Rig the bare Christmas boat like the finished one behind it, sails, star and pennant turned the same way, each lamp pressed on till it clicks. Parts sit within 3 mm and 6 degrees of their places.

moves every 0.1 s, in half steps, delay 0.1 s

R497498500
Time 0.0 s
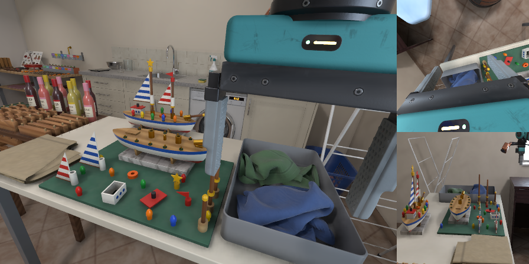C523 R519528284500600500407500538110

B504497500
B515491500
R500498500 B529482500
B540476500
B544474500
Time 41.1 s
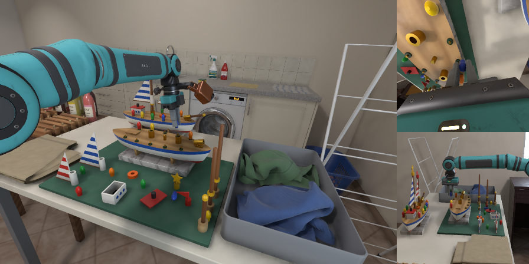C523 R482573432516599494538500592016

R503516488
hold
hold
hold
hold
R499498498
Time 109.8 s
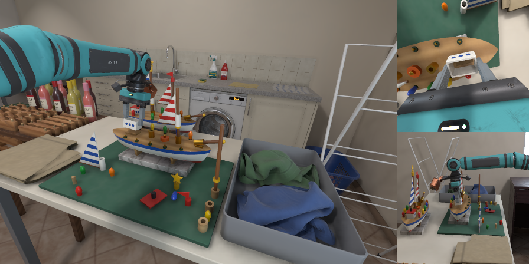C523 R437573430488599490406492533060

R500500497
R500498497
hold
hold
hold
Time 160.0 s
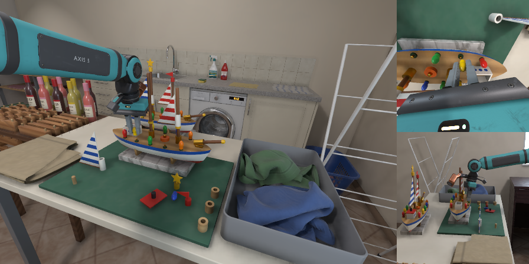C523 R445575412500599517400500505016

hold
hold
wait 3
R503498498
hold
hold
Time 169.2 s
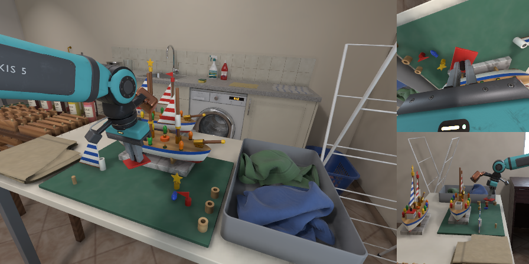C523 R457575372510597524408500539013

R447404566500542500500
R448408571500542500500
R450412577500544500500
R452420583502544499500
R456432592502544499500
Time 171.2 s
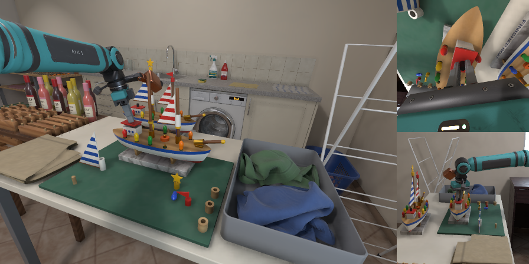C523 R436569430525597505480500598013

hold
hold
R504496495
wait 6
R502500499
R502502499
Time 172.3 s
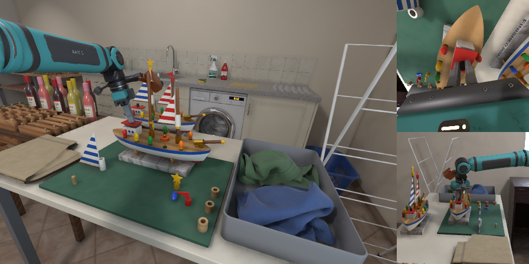C523 R437569430525597505480500598013

R502506499
R500508497
R500510497
R500510497
R500506497
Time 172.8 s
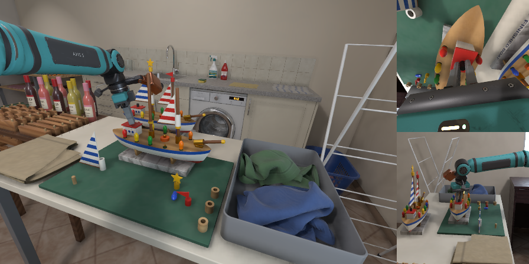C523 R437572430525597505480500598013

hold
hold
hold
R500498497500500500512
hold
R502496499
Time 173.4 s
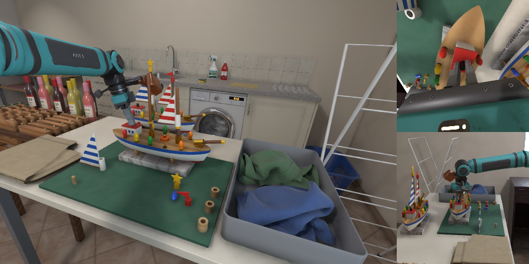C523 R437572430526597505480500598023

hold
hold
hold
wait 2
R499480496
R495464496
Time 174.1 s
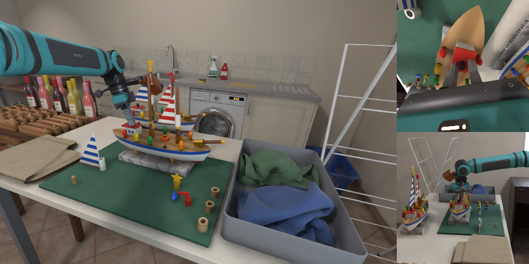C523 R437572430526597505480500598025

R491446502502504499500
R482442506500508497500
R458442494501518494500
R431448474501526492497
R412464448502536489500
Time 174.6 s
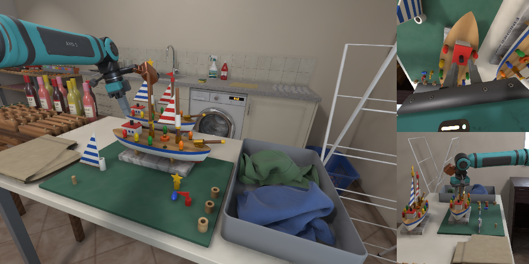C523 R431561430528596503488500599024

R411484429501540487500
R412504418498542487500
R416516413497542485500
R423530412496538488500
R436540420496530491500
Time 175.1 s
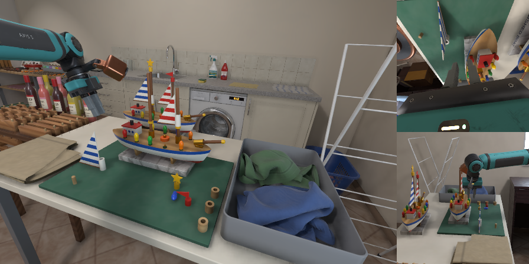C523 R411560413538592493520499598022

R463540440496520495500
R488536464498512497500
R503526483
R504516492
hold
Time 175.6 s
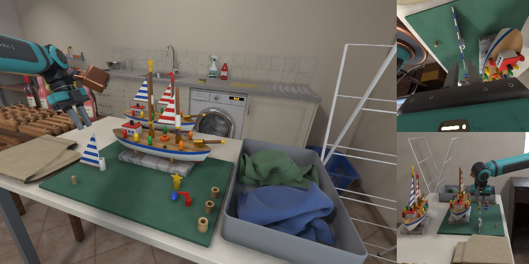C523 R405568403541590487532500595022

R503500498
hold
hold
hold
R506512495
R515528494
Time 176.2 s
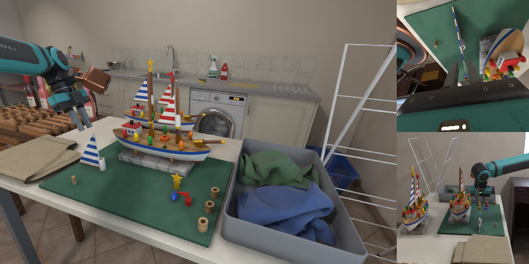C523 R405569403540590486532500595022

R523546491
R527552490
R525546489
R518536491
R512522493
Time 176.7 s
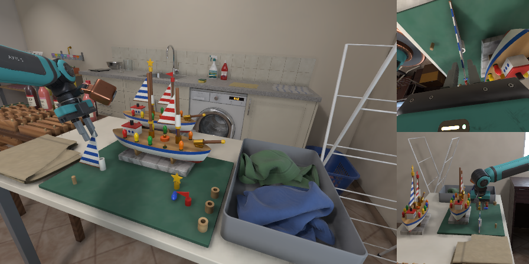C523 R410579402540590486532500595022

R506514495
R505506496
hold
R503500498
R500498497501500502478
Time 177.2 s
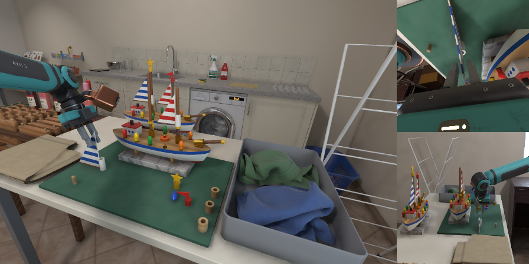C523 R411582401540590486532500595022

R500498497
hold
hold
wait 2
R502482499
R502464499
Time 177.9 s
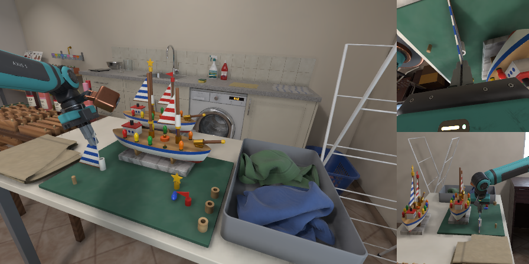C523 R411583401540591487532500595002

R502438499500498500500
R503420498
R508398501500494500500
R515382504500490500500
R523374508500484500500
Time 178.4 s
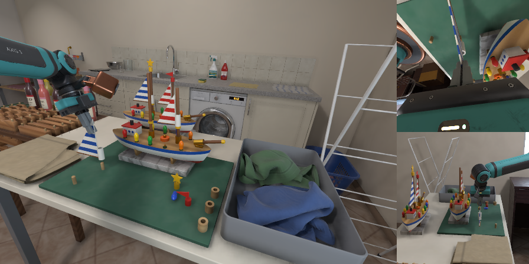C523 R412569402540591487530500595002

R528374512502482499500
R535376514502480499500
R540378518500480500500
R547380520500478500500
R551382522500478500500
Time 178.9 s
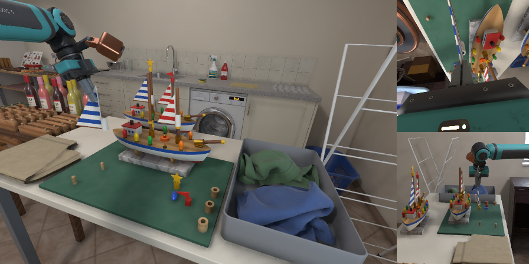C523 R418541405541591493517500599002

R554384523502476499500
R557386523502476499500
R559388526502476499500
R565390527500478497500
R570394531500480497500
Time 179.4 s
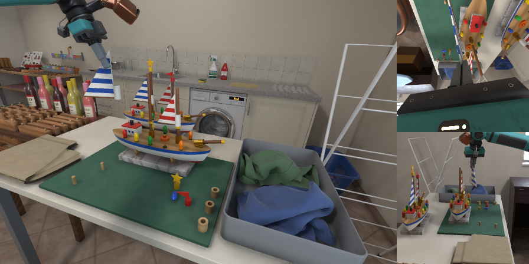C523 R430514411542591501498500600002

R574400533502482499500
R578410535500484500500
R579426534500486500500
R566458529500490500500
R549490519502494499500
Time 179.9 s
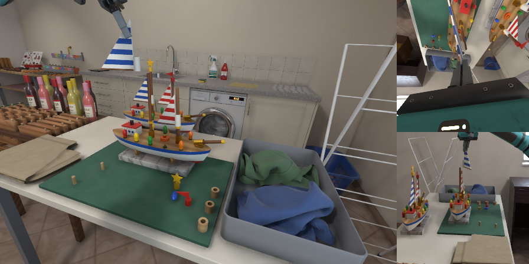C523 R446492419541591507483500599002

R526510508
R510514500
R502510499
hold
hold
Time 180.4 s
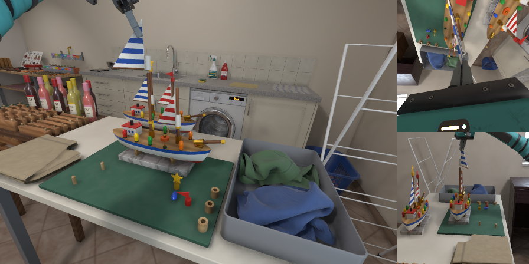C523 R452493421542590509481500598002

hold
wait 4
R501498494
R501500494
R501502494
R500506497
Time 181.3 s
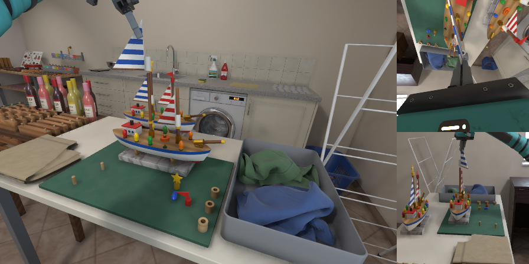C523 R452493421542591509481499598002

R500508497
R500508497
R502508496
R500510497
R500510497
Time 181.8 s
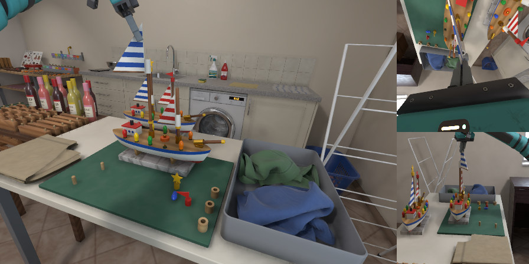C523 R453496421542591509481499598002

R500510497
R502508496
hold
hold
hold
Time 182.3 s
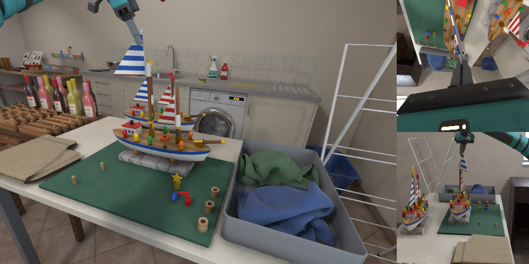C523 R453498421542591509481499598002

R500512497500502500500
R500532500500506500500
R500556500498516501500
R500574503500526500500
R501584504500536500500
R501588504500542500500
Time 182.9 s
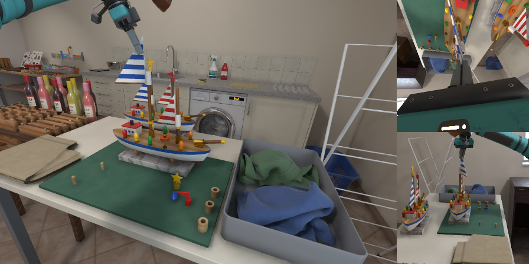C523 R453507422542591505490500599002

R501586504498544501500
R501588504498542501500
R502586503500538500500
R503582500500532500500
R502566499500522500500
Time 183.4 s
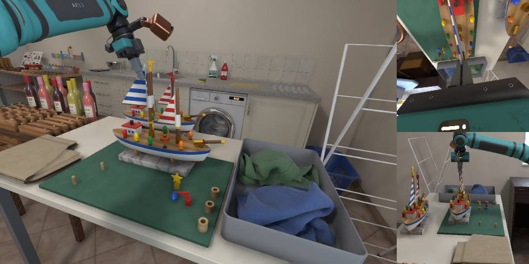C523 R453528424541591490523500597002

R502550499500512500500
R500530497
R500514497
R500504497
hold
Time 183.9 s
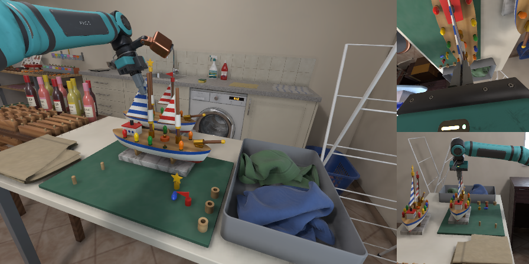C523 R453540424540590486533500594002

hold
hold
R500496497500500500520
hold
hold
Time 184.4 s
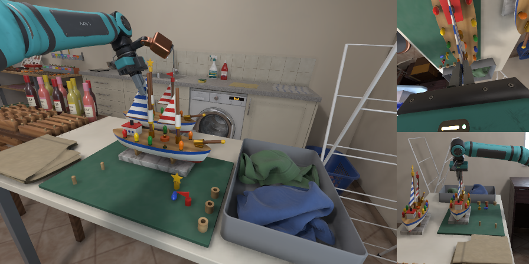C523 R453540424540590486533500594016

hold
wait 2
R494482499
R487466502
R476444505
R474434505
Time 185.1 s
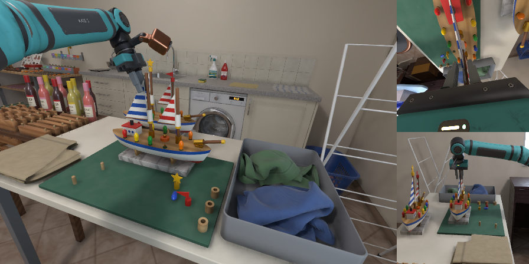C523 R451536425540590486533500594022

R470438490
R473456470501498502500
R484488435501496504500
R500518406501494504509
R518546390501494504500
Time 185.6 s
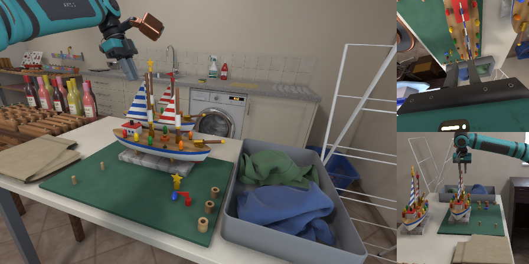C523 R445528418539591487531500595025

R530560392502492506500
R540570399502492506500
R548572403502490506500
R551574408502490506500
R557574411502490506500
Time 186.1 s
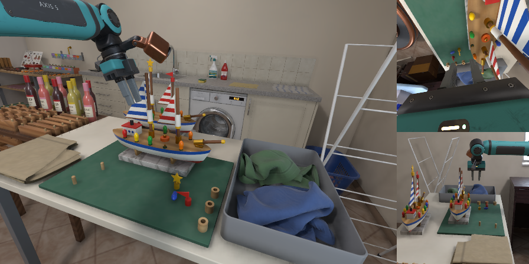C523 R454543395536593491525500597031

R560576416502490506500
R564578421502490506500
R569578425502490506500
R572578430502490506500
R575580433500490507500
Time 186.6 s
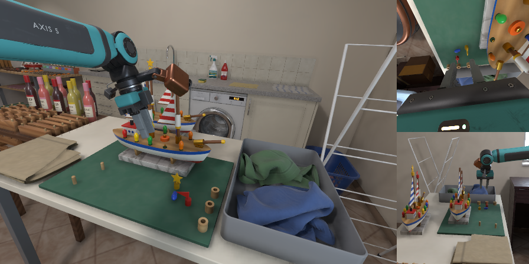C523 R468562376532595495517500599031

R577580436500490507500
R580580444502490506500
R582580450501492504500
R581576458501494502500
R575572467500496503500
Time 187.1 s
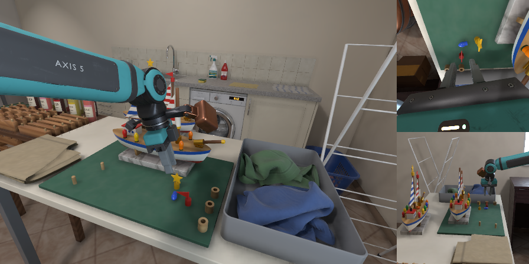C523 R487581363527596497509500600031

R555558480501496502500
R532542489
R512524496
R503512498
hold
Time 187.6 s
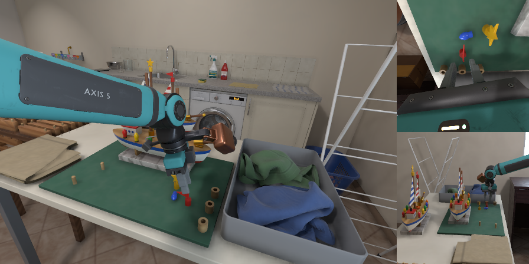C523 R497592360525597499507500600031

R499500498
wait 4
R497498500
R496498501
hold
hold
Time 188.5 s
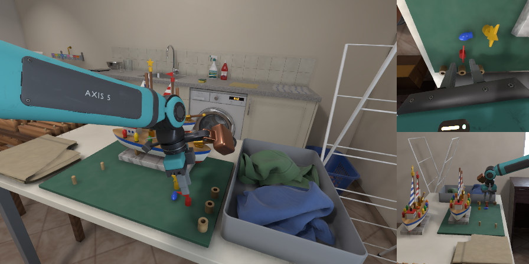C523 R497593360526597498507500600031

R499498498
hold
R499500498
R502512499
R504528499
R506544498
R506550498
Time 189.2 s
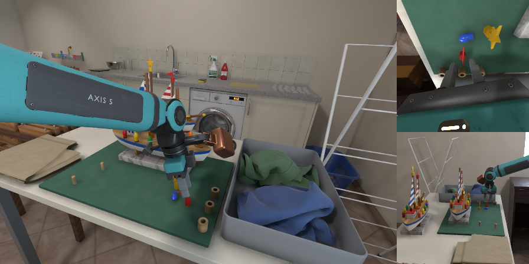C523 R497597360526597498507500600031

R504542499
R503530498
R502518499
R502510499
R500506500
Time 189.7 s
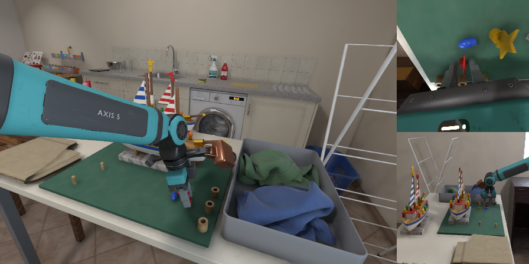C523 R498605360526597498507500600031

hold
R499500498
R499498498500500500469
hold
hold
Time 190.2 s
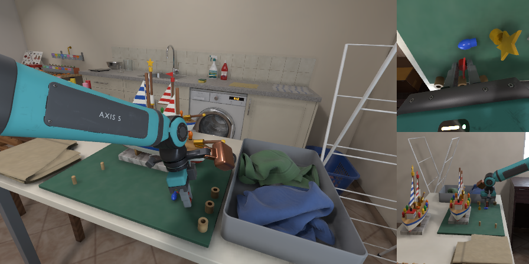C523 R498606360526597498507500600018

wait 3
R499480498
R497460500
R496424505
R495396514
R492376523499500498500
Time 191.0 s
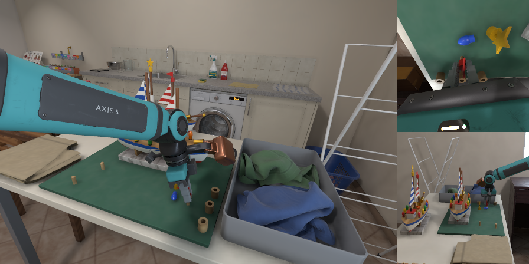C523 R498600360526597498507500600018

R489372533
R486376542
R485378551
R483380557499502498500
R481382561
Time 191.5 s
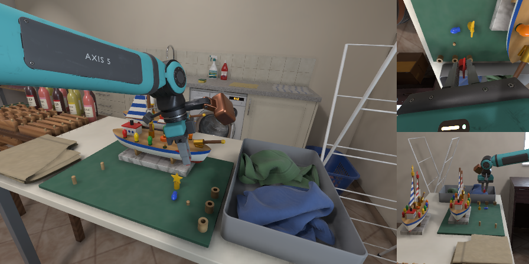C523 R496572368526596498507500600018

R480386567
R480390571500500497500
R478394578
R476398582
R474402586499500498500
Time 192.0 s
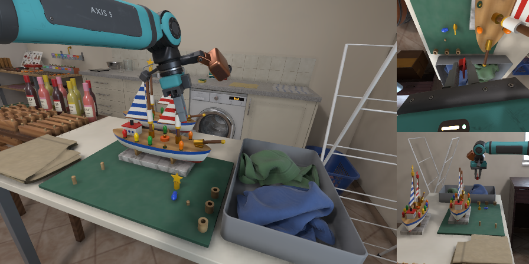C523 R492545384528596497508501600018

R475408591
R472420597
R473434599
R477466584
R482494560
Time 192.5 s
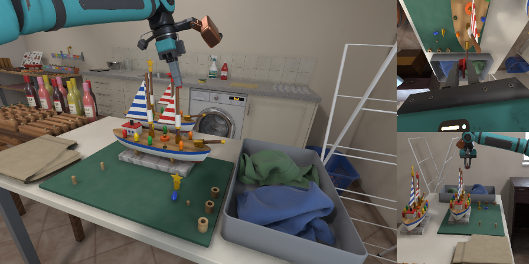C523 R486525405529596497508501600018

R491514532
R495516511
R500512500
hold
hold
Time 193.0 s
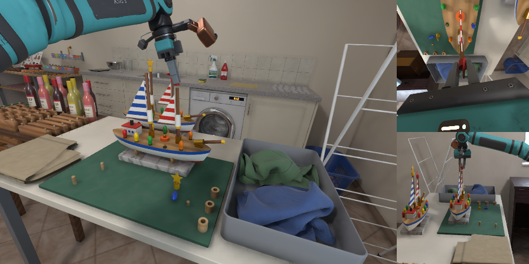C523 R483527414529596497508501600018

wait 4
R500500497
R500504497
R500508497
R500512497
R500516497
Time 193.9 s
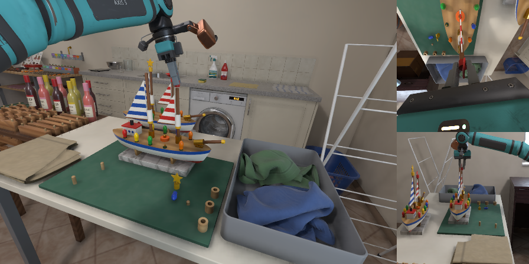C523 R484528414529596497508501600018

R502518496
R505518496
R505516496
R499510498
R494502499
